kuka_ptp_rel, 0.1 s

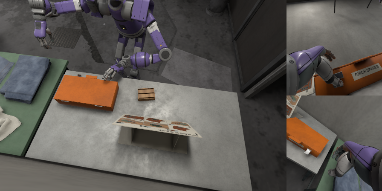R joints 104 65 -38 112 -103 95 -151, 501 -289 253, 0 0 -100, 98 18 0, 40, tips 15 19 125, 24 75 126, 6 74 125, -10 41 66. L joints 71 50 -81 123 -61 -66 116, 537 84 86, 88 -28 -39, -42 -8 -90, 78, tips 15 0 124, 24 -93 125, 7 -93 126, -10 -40 66. Torso joints 377. Base. Camera 1006 503 955, -44 -14 -89, -32 95 1

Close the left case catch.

R: GRIP(40.4)
L: PTP_REL {A1 0.16, A2 0.09, A3 0.20, A4 0.36, A5 0.44, A6 0.04, A7 -0.39}
L: GRIP(75.4)
